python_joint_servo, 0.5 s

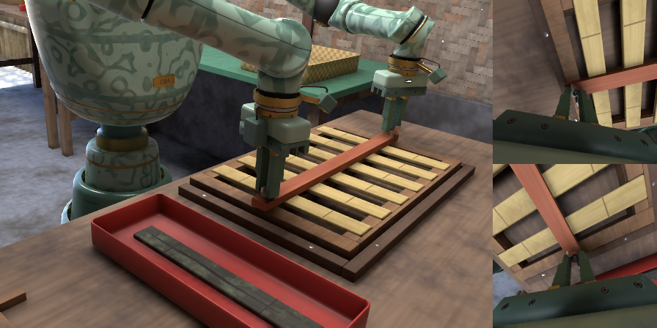R joints 92 22 -108 80 -116 83 -41, 533 -120 64, -1 -1 -100, 97 -25 0, 16. L joints 61 45 -56 81 100 -111 36, 536 330 67, -1 0 -100, -47 -88 0, 16. Torso joints 308. Base. Camera 919 -671 392, -57 72 -40, 77 64 7
right.servo_j([1.605, 0.386, -1.877, 1.388, -2.028, 1.446, -0.707])
right.gripper.move(0.016)
left.servo_j([1.058, 0.778, -0.981, 1.415, 1.744, -1.945, 0.637])
left.gripper.move(0.016)
torso.move(0.308)
base.move(0.000, 0.000, 0.000)

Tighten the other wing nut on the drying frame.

right.servo_j([1.519, 0.404, -1.743, 1.388, -2.166, 1.548, 0.444])
right.gripper.move(0.000)
left.servo_j([1.002, 0.749, -0.887, 1.410, 1.716, -1.995, -0.553])
left.gripper.move(0.000)
torso.move(0.309)
